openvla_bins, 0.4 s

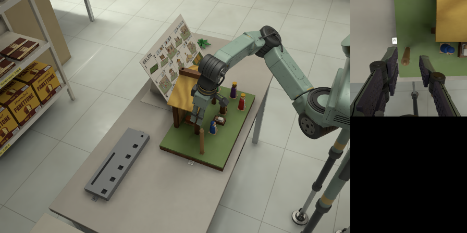R 90 -2 1200, -11 61 78, 48 -66 58, 31. Base. Camera 1142, -7 -67 -74

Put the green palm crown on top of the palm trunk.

112 51 138 128 136 148 83 128 128 128
